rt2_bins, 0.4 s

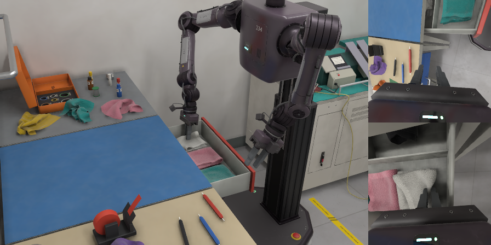R 307 -241 694, 17 19 -97, 0 -98 -19, 8. L 304 300 891, 50 -8 -86, -87 0 -50, 32. Base. Camera 1004 1277 1744, -35 -79 -50, -91 41 -1

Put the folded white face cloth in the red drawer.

0 128 127 133 129 127 128 129 128 129 128 128 128 128 180 128 128 128
